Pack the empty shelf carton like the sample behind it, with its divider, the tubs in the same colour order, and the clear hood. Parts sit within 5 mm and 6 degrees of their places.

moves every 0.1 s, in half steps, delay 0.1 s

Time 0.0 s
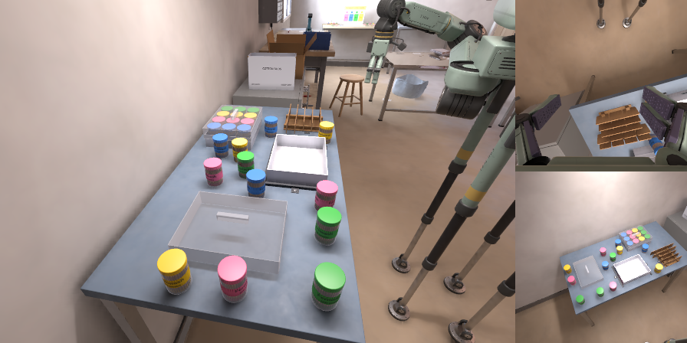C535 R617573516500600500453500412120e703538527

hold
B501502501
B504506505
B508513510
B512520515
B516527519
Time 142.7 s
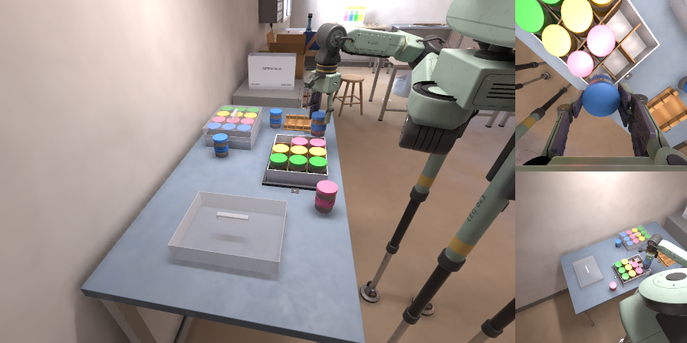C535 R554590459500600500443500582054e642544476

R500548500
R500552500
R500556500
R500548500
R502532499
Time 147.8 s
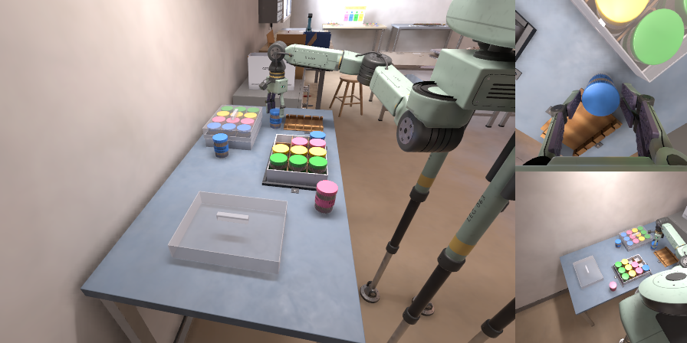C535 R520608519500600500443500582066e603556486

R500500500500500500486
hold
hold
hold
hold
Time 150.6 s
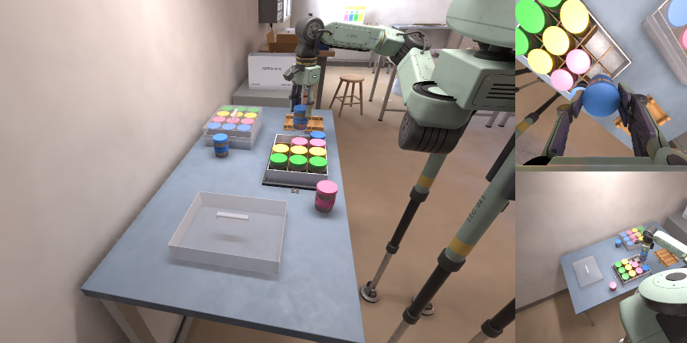C535 R539583463500600501443499582054e626539480

hold
R499500498
hold
hold
hold
R500516500
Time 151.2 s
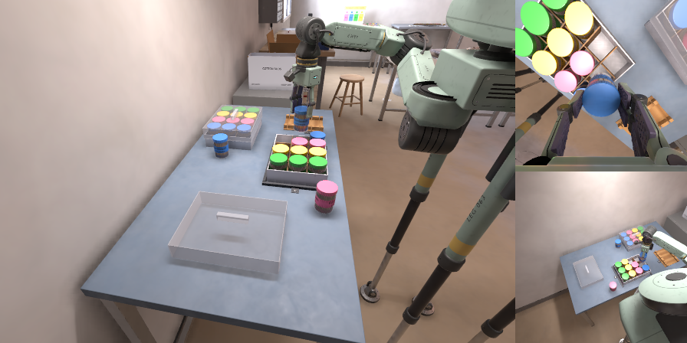C535 R539583462500600500443500582054e626539480

R501532498
R501544498
R499546498
R500548500
R500548500
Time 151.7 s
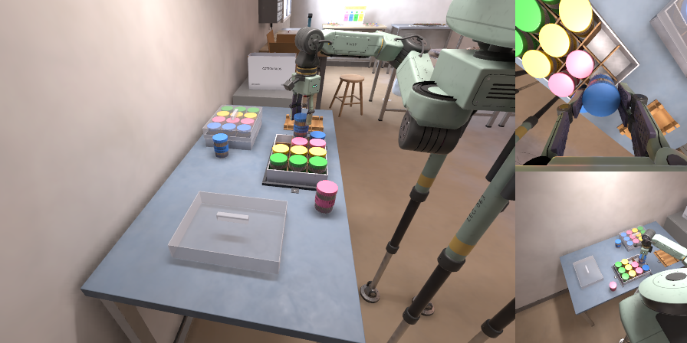C535 R539593462500600500443500582054e627544481

R502554499
R500558500
R500548500
R500532500
R500516500
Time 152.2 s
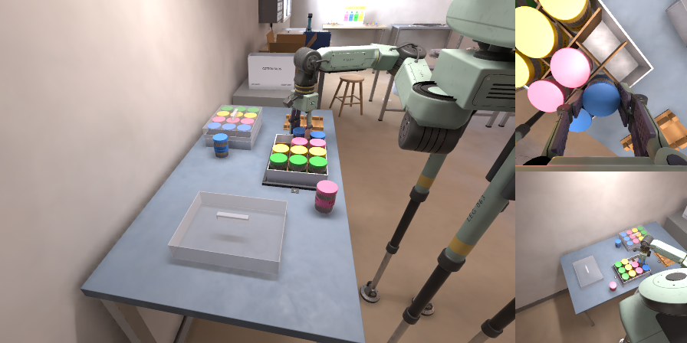C535 R539606462500600500443500582054e627549483

R500508500
hold
hold
R500504500500500500512
hold
hold
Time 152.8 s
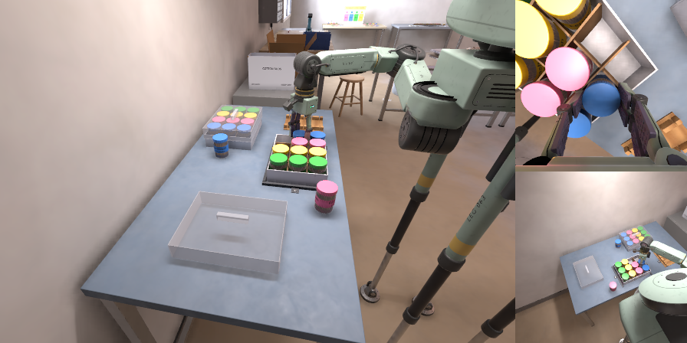C535 R539608462500600500443500582059e627550483

R500498500
hold
hold
hold
R500482500
R500462500
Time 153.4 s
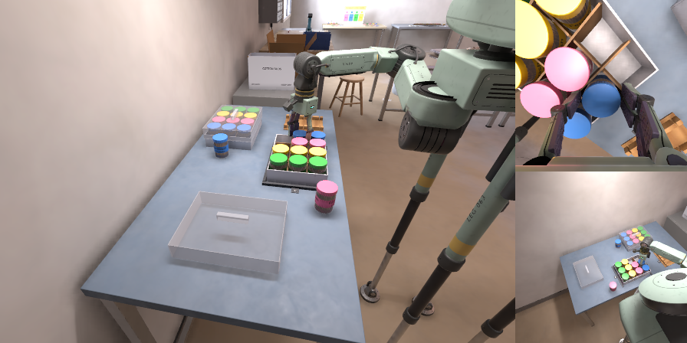C535 R539607462500600500443500582066e627549483

R500442500
R500436500
R500444500
R500462500
R500480500
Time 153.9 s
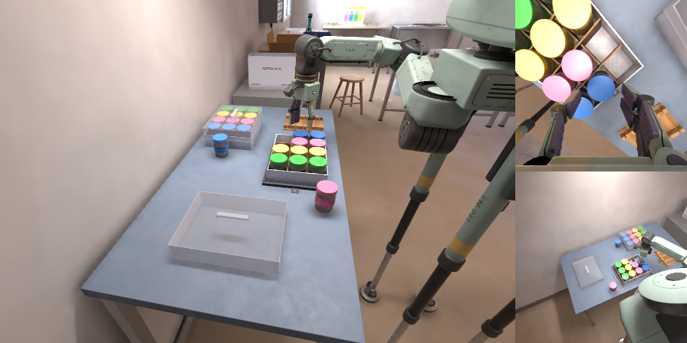C535 R539593462500600500443500582066e627543481

hold
R500498500
hold
hold
B498497500
B492491500
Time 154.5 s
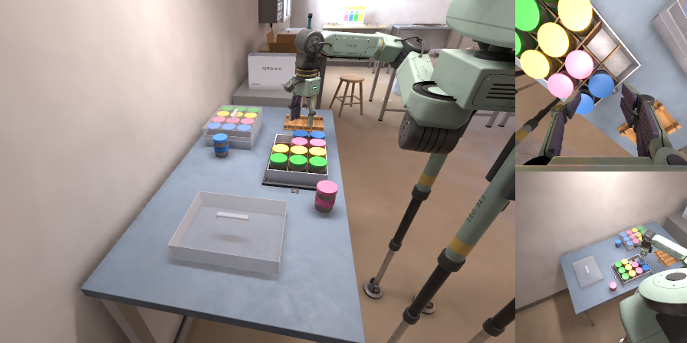C535 R539592462500600500443500582066e627543481

B487484500
B486483500
B491489500
hold
hold
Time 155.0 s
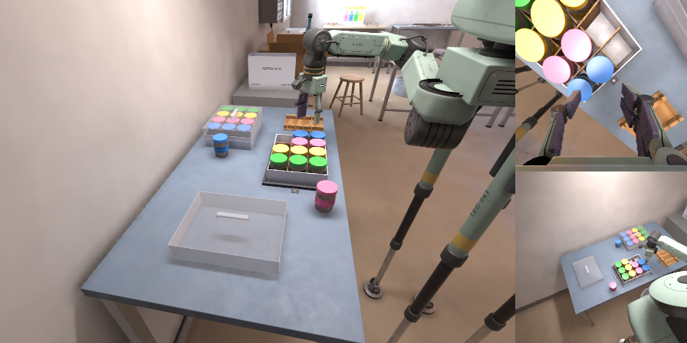C535 R546592467500600500443500582066e633543486

hold
hold
hold
R500502484
R501502465
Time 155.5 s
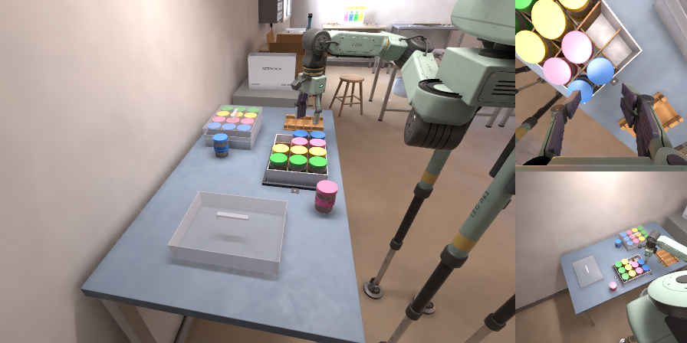C535 R545592466500600500443500582066e633543486

R501504434
R502504408
R502506392
R502506390e452492505
R502508390e436504509
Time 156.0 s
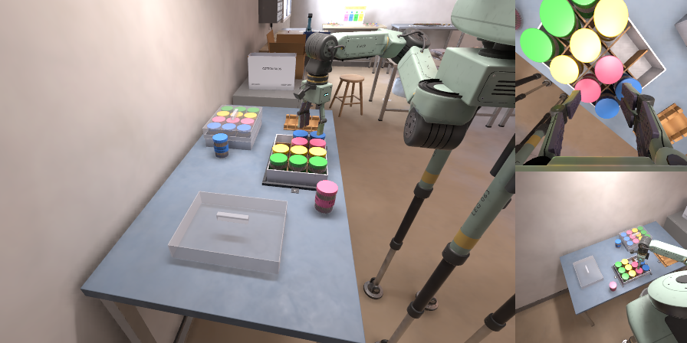C535 R546593443500600501443499582066e625539485

R502508390e425502506
R502508385e410508505
R503506389e404504497
R503506389e390510492
R502506390e385500479
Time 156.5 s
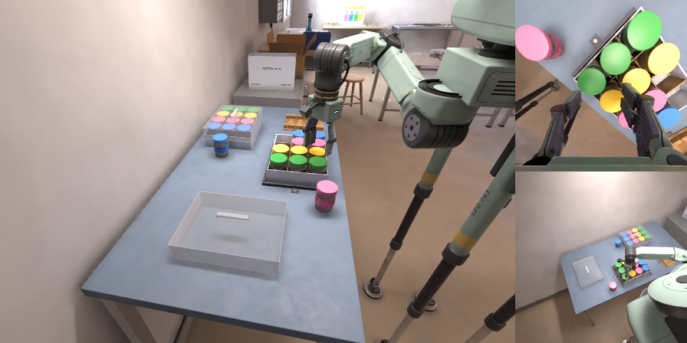C535 R546595414500600501443499582066e601539485

R501508388e374504470
R501508394e383496459
R500506409e392512459
R501504425e413510461
R501502448e444502469
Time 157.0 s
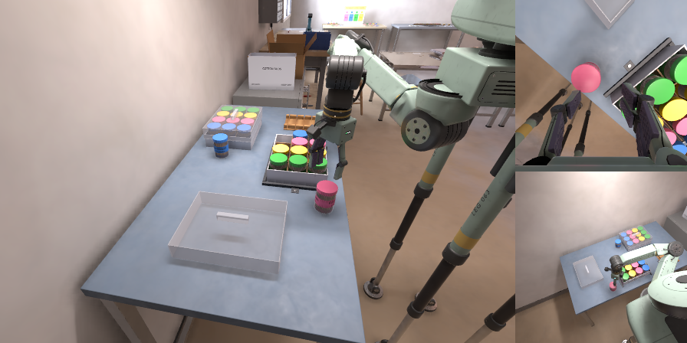C535 R547596389500600501443500582066e572540475

R501502467e472492479
R502500483
R500500492
hold
hold
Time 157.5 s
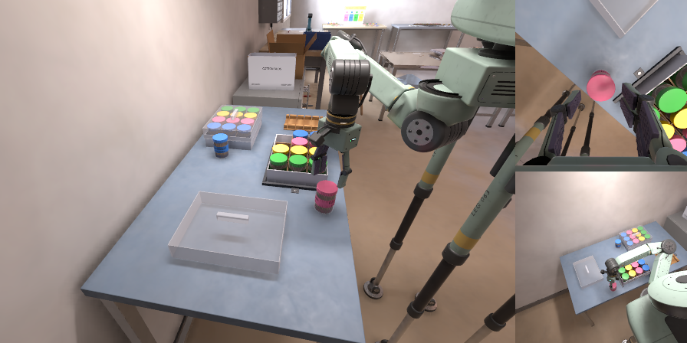C535 R547597384500600500443500582066e568538472

hold
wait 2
R500514500
R498528499
R498542499
R500546500
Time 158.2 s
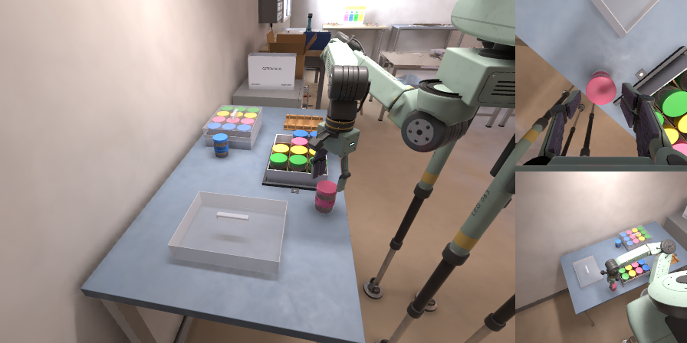C535 R546602384500600500443500582066e567540472

R500538500
R500524500
R500514500
hold
R500502500
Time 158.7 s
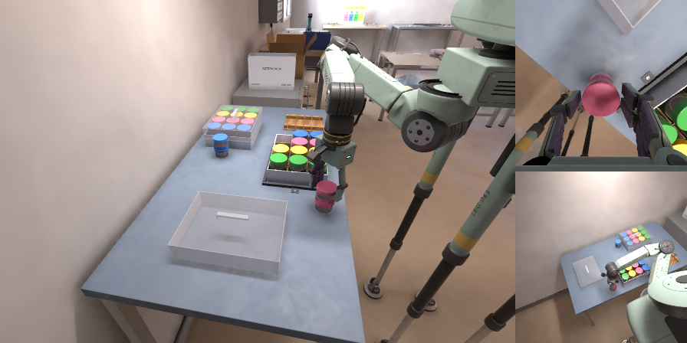C535 R546608384500600500443500582066e566542472

R500500500500500500486
hold
R500500500
hold
hold
hold
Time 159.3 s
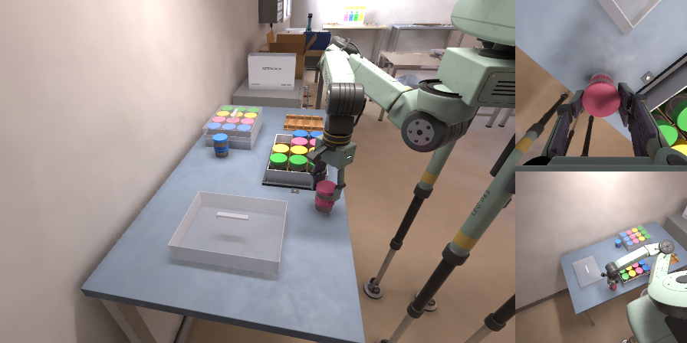C535 R546608384500600500443500582054e566542472

R500484500
R500464500
R500432500
R499406502
R496400507
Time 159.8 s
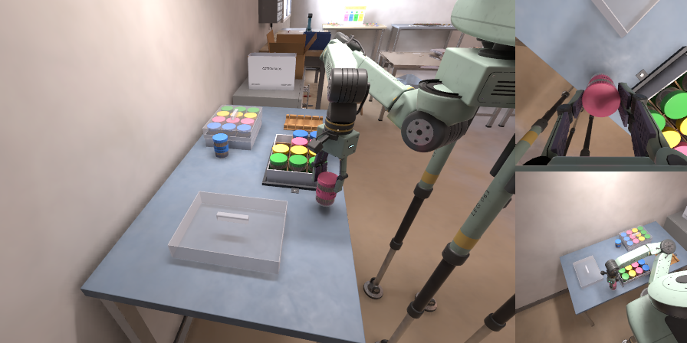C535 R546595384500600500443500582054e569537472

R493414519
R482444548
R471474578
R460492600e548550549
R458500605e554548546
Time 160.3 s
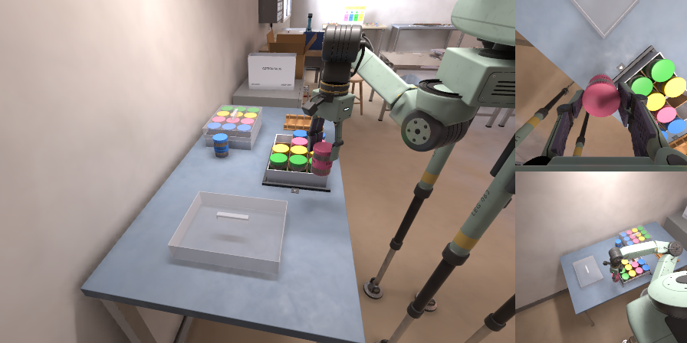C535 R541582398500600500443500582054e578541479

R456504607e569518535
R459504608e570508529
R459502608e566500522
R457502609e558496516
R456502607e544502511
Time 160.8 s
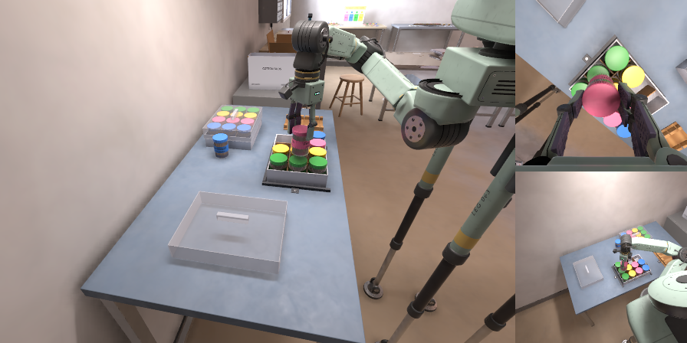C535 R530583426501600499443501582054e594544486

R458502605e532508510
R464504590e528492503
R472502572e524480498
R480500551e514488498
R486500533
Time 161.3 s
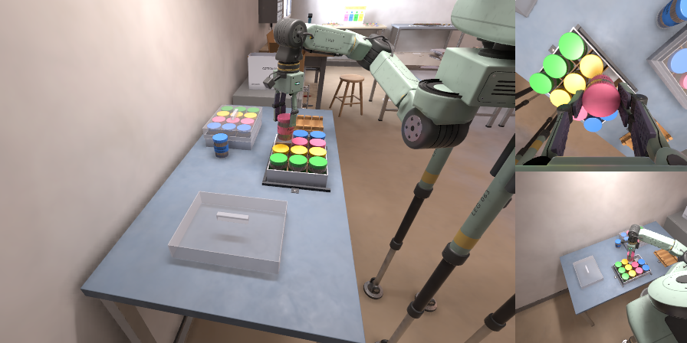C535 R522583447501600500443501582054e601543486

R491500519
hold
R499500502
hold
hold
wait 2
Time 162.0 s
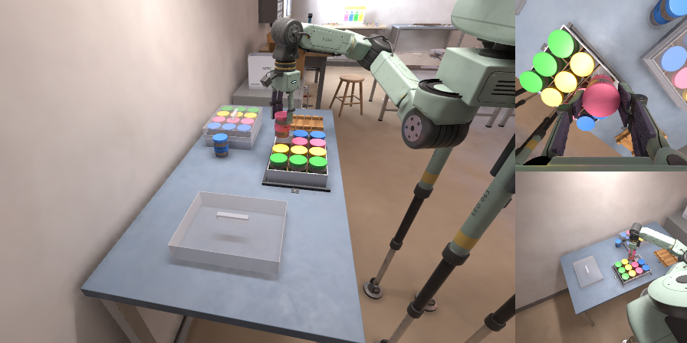C535 R521583450500600500443500582054e601543487

R502516499
R502532501
R502544501
R502548499
R502548499
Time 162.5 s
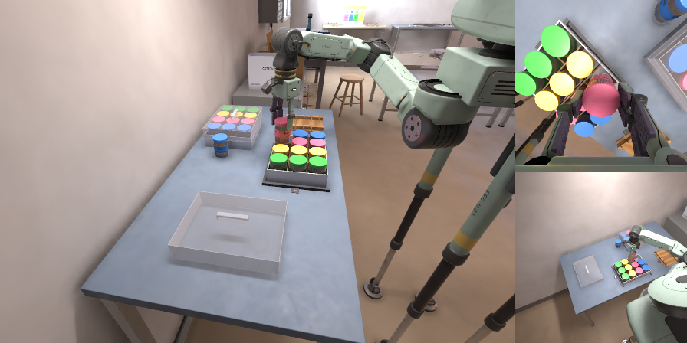C535 R521591450500600500443500582054e601547488

R500550500
R500554500
R500558500
R500548500
R500532500
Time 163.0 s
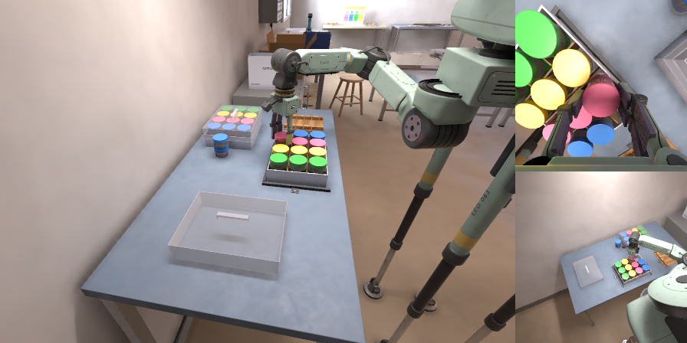C535 R521606450500600500443500582054e602553490

R500518500
R500508500
hold
R500502500
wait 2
R500502500500500500512
hold
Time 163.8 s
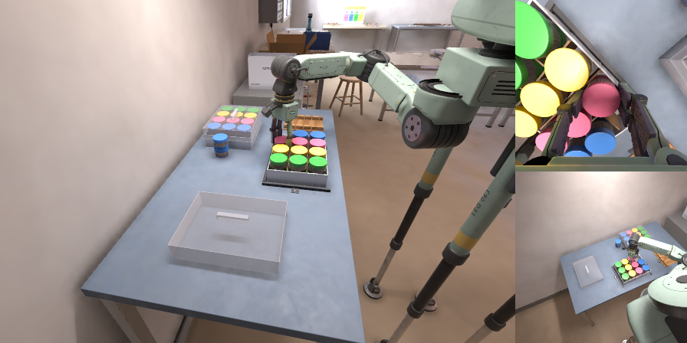C535 R521607450500600500443500582054e602554490

hold
hold
hold
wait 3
R500484500
R500466500
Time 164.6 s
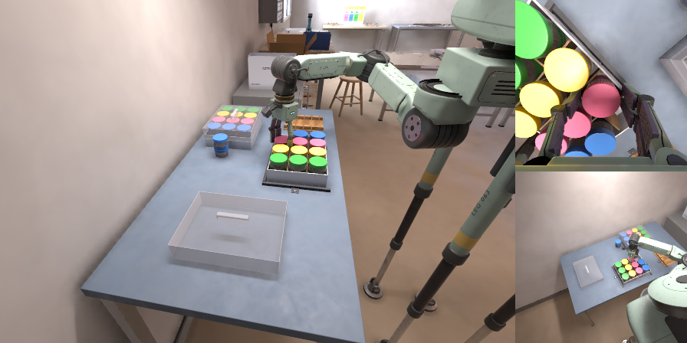C535 R521607450500600500443500582066e602554490

R494446500500496500500
R480440503500492500500
R450456507500488500500
R420480511500486500500
R398498513500484500500
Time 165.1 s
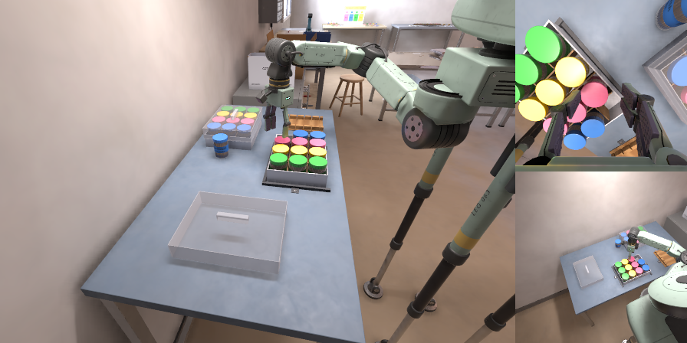C535 R512595451500600500437500577066e594549487

R390502515500482500500
R387504518501482502500
R387504518501482502500
R387504518502480501500
R392504514502482501500
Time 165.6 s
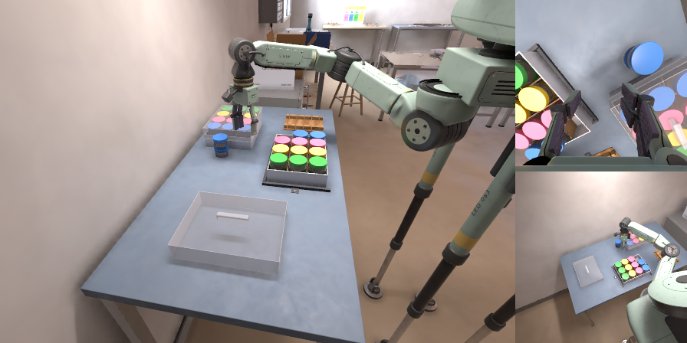C535 R484596455501600499425501566066e569551478

R402502514501484504500
R422504511501488504500
R444502509503490503500
R464502505502494501500
R481502505
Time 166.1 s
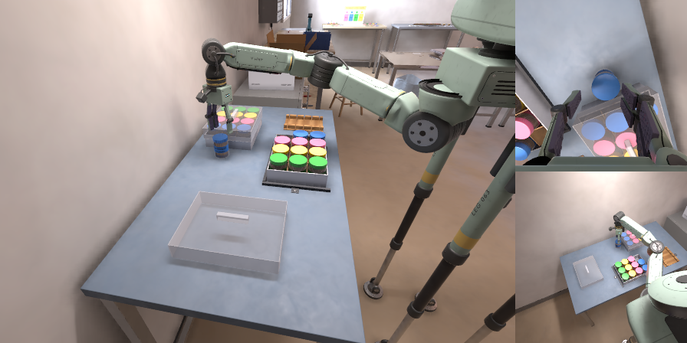C535 R466596458501600500418501558066e554552466

R491500505501498502500
R496500501
hold
hold
hold
hold
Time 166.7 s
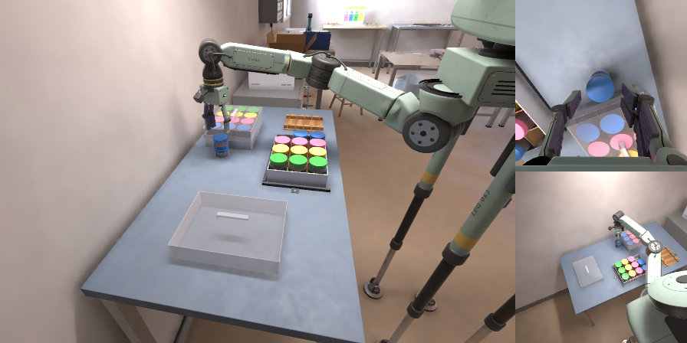C535 R464596458500600500418500557066e553552465

R500514500
R502528499
R502544499
R502546499
R502540501
R500528500
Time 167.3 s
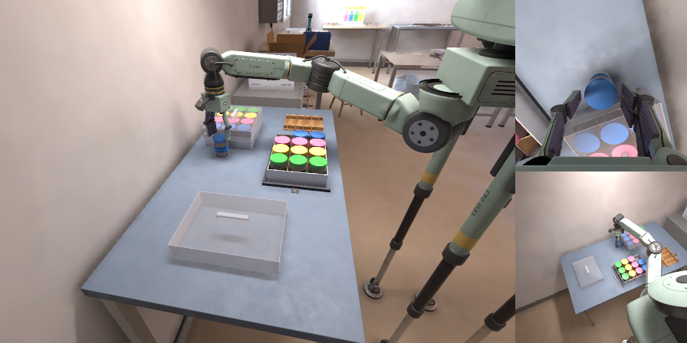C535 R465605458500600500418500557066e554557468

R500514500
hold
hold
R500500500500500500486
hold
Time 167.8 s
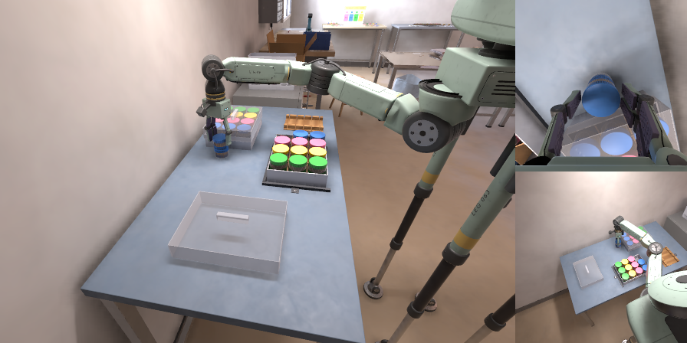C535 R465608458500600500418500557066e554557468

hold
hold
hold
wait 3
R500484500
R500462500
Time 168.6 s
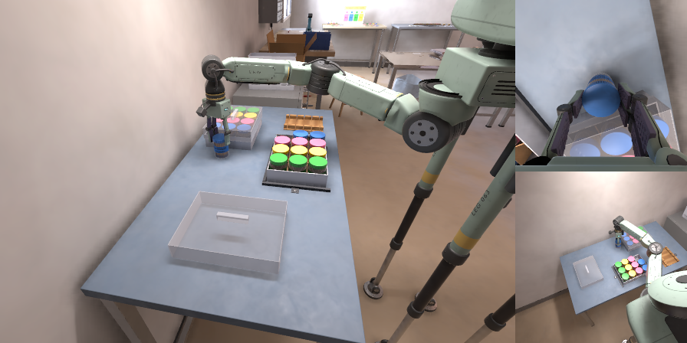C535 R465608458500600500418500557054e554557468

R500428500
R502406499500502500500
R508400500500506500500
R521412503500510500500
R554444508500512500500
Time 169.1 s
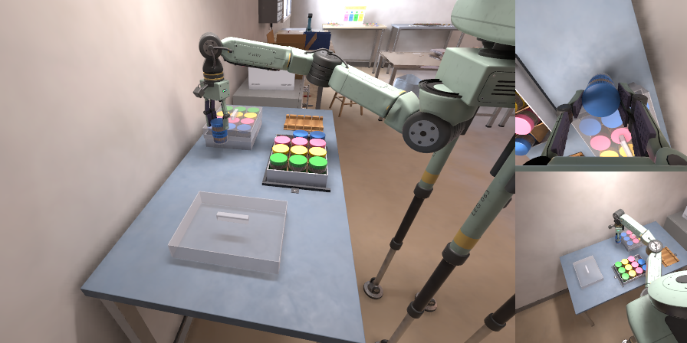C535 R466588458500600500420500559054e554546465

R584474511500514500500
R606494515499516498500
R611502514499518498500
R614506515499518498500
R618504514499518498500
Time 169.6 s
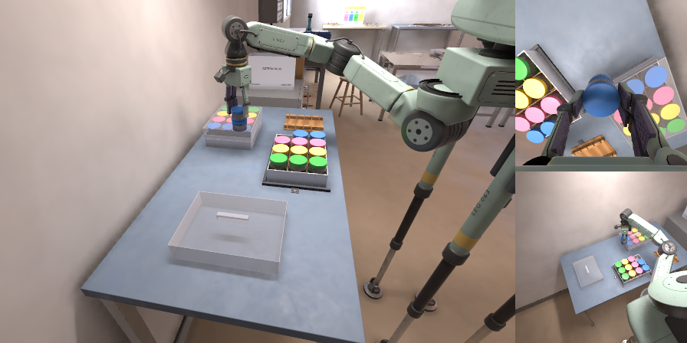C535 R489582461499600501429499570054e578543480

R616504515498518499500e605508542
R611504514498518499500
R599504513498516499500
R581504509499512498500
R555504506499508498500
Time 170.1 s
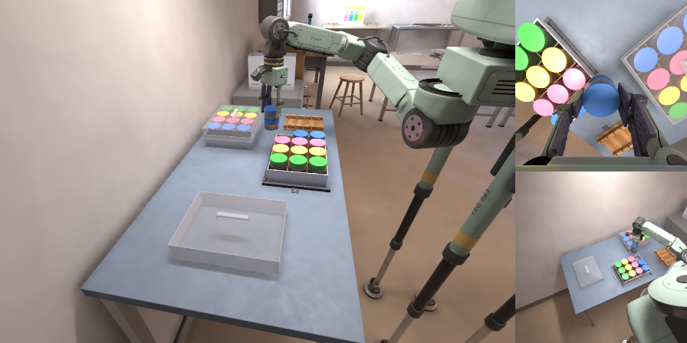C535 R517583464499600500440499580054e603545488

R536504505499506498500
R519500503
R511500501
R502500499499500498500
hold
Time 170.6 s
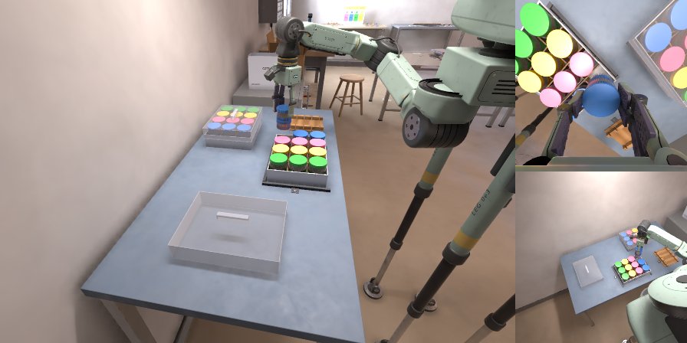C535 R524583465499600500443499582054e608545488

R500500500
hold
hold
hold
R502516499
R504532499
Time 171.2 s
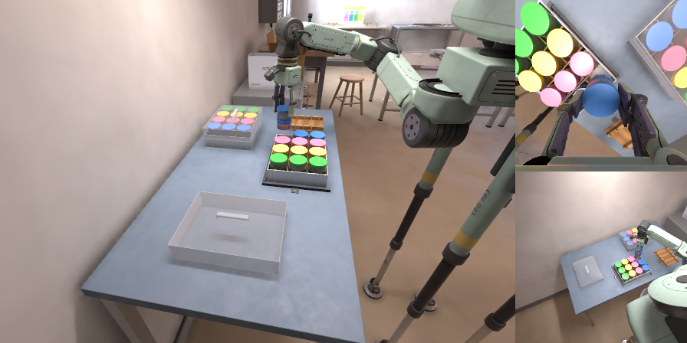C535 R524584465500600500443500582054e608545488

R504544499
R502548499
R500548500
R500548500
R500552500
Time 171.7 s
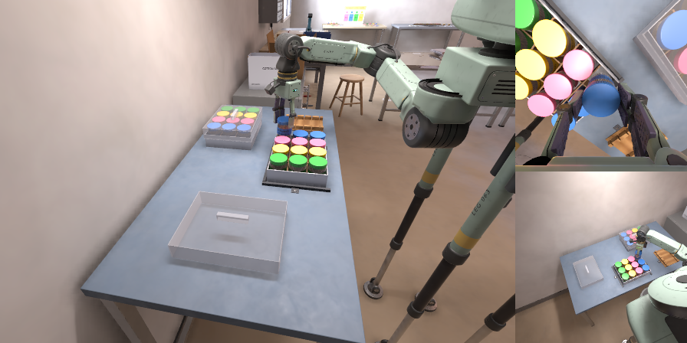C535 R524597465500600500443500582054e610551490

R500558500
R500548500
R500534500
R500516500
R500508500
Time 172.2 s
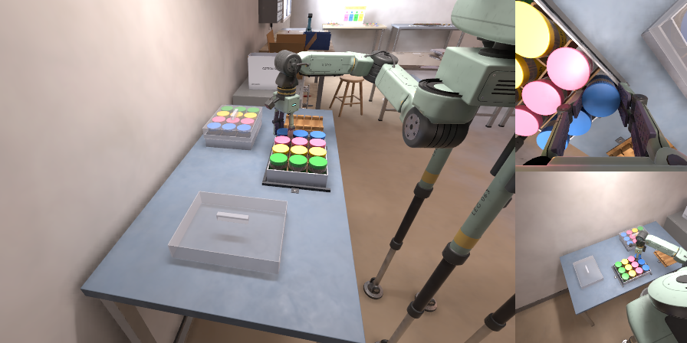C535 R524607465500600500443500582054e610556491

hold
hold
R500504500500500500512
hold
hold
hold
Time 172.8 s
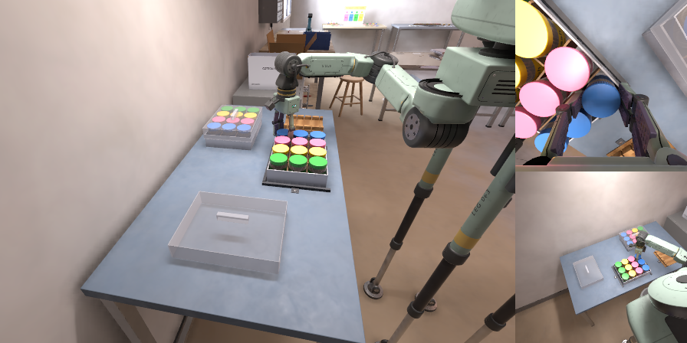C535 R524608465500600500443500582063e610557491

hold
hold
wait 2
R500484500
R499466498
R498442492500504500500
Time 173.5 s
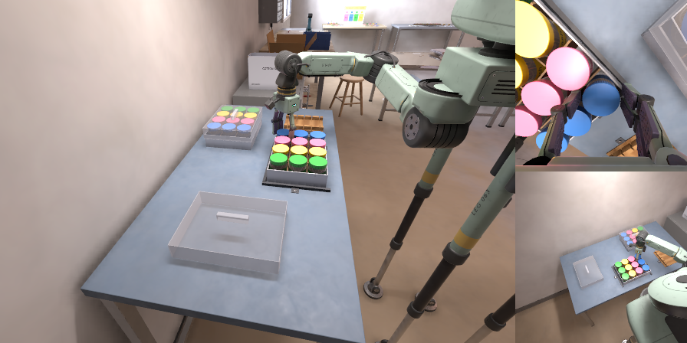C535 R524604465500600500443500582066e610555491

R491432484500510500468
R480448458500514500500
R469472432500516500500
R459492409500518500500
R455500402500522500500
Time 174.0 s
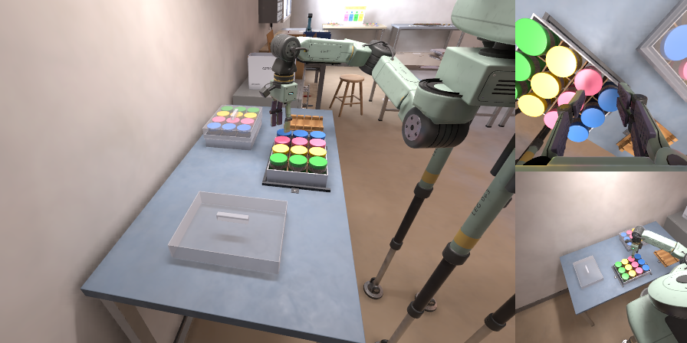C535 R517594449500600501455499589041e600546488

R454502398498522501500
R454502398498522501500
R454500396500522500500
R454500396500522500500
R454500398498520501500
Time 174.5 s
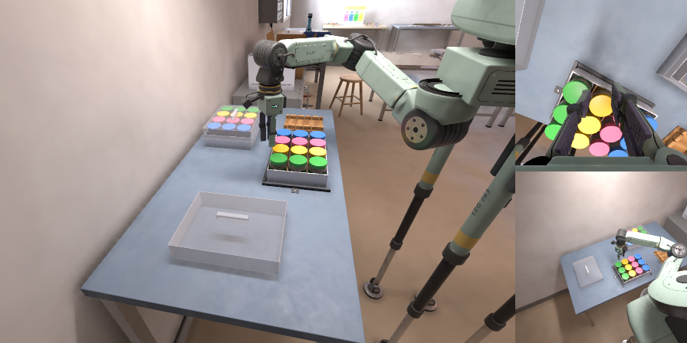C535 R506594425500600501472499596034e579540479

R453500401499520502500e415506454
R453500401499522502500e410522452
R455500400500522500500e417514444
R456500398500520500500
R454500396501520502500
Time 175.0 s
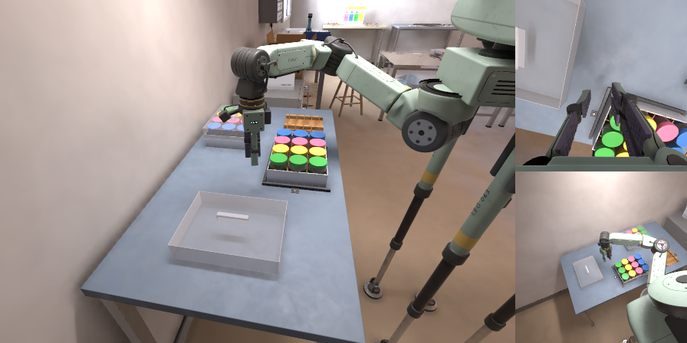C535 R494594399501600501490500600034e556541464

R455502400499522502500
R455502400498522501500
R454500398498522501500
R455500402501520502500
R461500417501516502500
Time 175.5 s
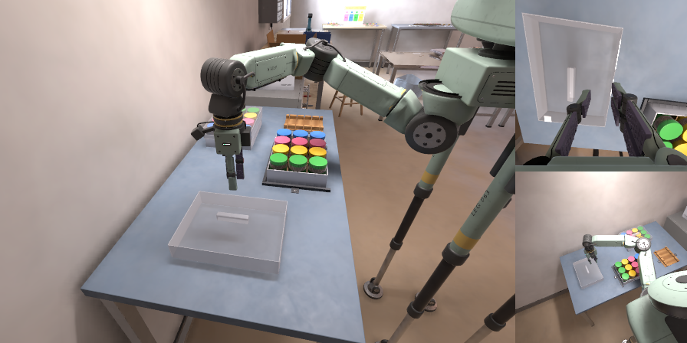C535 R483594374501600500509500600034e540540442

R470500434499514502500
R480500456499510502500
R486500473499506502500
R492500486
R497502495500502500500
